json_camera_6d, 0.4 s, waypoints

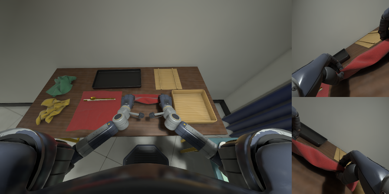R 102 28 709, -9 8 99, 0 -100 8, 11, tips 16 35 123, 21 61 125, 4 61 125, -13 58 122, -27 60 109. L -93 28 710, 10 8 99, 0 100 -8, 0, tips 15 -43 122, 21 -56 124, 4 -55 124, -13 -60 121, -28 -54 109. Base. Head 0 57. Camera 675, 0 -54 -84
{"right": {"position": [0.102, 0.028, 0.709], "rotation": [-0.996, -0.011, -0.093, 0.004, -0.997, 0.078], "gripper": 0.011, "thumb": [0.016, 0.035, 0.123], "index": [0.021, 0.061, 0.125], "middle": [0.004, 0.061, 0.125], "ring": [-0.013, 0.058, 0.122], "little": [-0.027, 0.060, 0.109]}, "left": {"position": [-0.093, 0.028, 0.710], "rotation": [0.995, -0.004, -0.096, -0.004, 0.997, -0.077], "gripper": 0.000, "thumb": [0.015, -0.043, 0.122], "index": [0.021, -0.056, 0.124], "middle": [0.004, -0.055, 0.124], "ring": [-0.013, -0.060, 0.121], "little": [-0.028, -0.054, 0.109]}, "base": [0.000, 0.000, 0.000], "head": [0.002, 0.999]}

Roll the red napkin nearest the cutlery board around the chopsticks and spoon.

{"right": {"position": [0.101, 0.029, 0.707], "rotation": [-0.995, -0.004, -0.101, 0.007, -1.000, -0.027], "gripper": 0.000, "thumb": [0.016, 0.042, 0.121], "index": [0.021, 0.058, 0.124], "middle": [0.004, 0.060, 0.125], "ring": [-0.013, 0.057, 0.122], "little": [-0.027, 0.060, 0.109]}, "left": {"position": [-0.092, 0.029, 0.707], "rotation": [0.995, 0.003, -0.103, -0.001, 1.000, 0.025], "gripper": 0.000, "thumb": [0.016, -0.045, 0.121], "index": [0.021, -0.053, 0.123], "middle": [0.004, -0.054, 0.124], "ring": [-0.012, -0.060, 0.122], "little": [-0.027, -0.055, 0.109]}, "base": [0.000, 0.000, 0.000], "head": [0.002, 0.998]}
